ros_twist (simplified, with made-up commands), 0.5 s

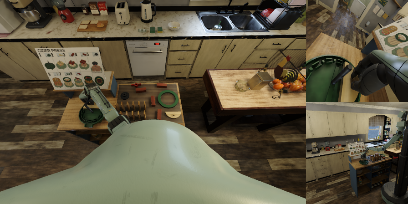R 542 527 924, 0 -1 -100, 33 95 -1, 6, tips 19 43 149, 31 68 151, 8 67 150, -14 52 68. Base. Camera 97 3 1743, 50 1 -87, 3 -100 0

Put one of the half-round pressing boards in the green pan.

twist: {linear: {x: -0.010, y: -0.001, z: -0.005}, angular: {x: 0.01, y: 0.06, z: -0.07}}
gripper: {position: 0.000}
thumb: {thumb_x: 0.000, thumb_y: 0.000, thumb_z: 0.000}
index: {index_x: 0.000, index_y: 0.000, index_z: 0.000}
middle: {middle_x: 0.000, middle_y: 0.000, middle_z: 0.000}
ring: {ring_x: 0.000, ring_y: 0.000, ring_z: 0.000}
cmd_vel: {linear: {x: 0.000, y: 0.000}, angular: {z: 0.000}}
